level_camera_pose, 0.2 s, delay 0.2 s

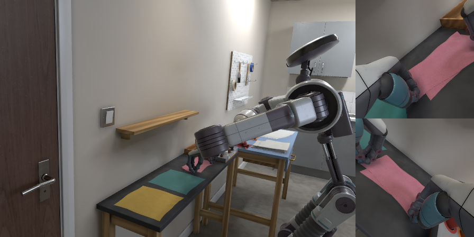R 270 617 1731, 0 100 0, -95 0 30, 0, tips 20 54 152, 32 63 155, 6 63 152. L 143 616 1550, 0 100 1, 79 1 -61, 0, tips 22 -58 152, 29 -70 154, 6 -61 153. Base. Camera 1437, 1 19 98, 100 -6 0
R567654683500600500405500530000t500500500i500500500m500500500 L536654638500600501579501439000t500500500i500500500m500500500 B500500500

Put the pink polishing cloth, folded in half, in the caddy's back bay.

R567653683499600500405500530000t505527487i497479490m500497499 L536653638500600500579501439000t503476489i500517493m501507496
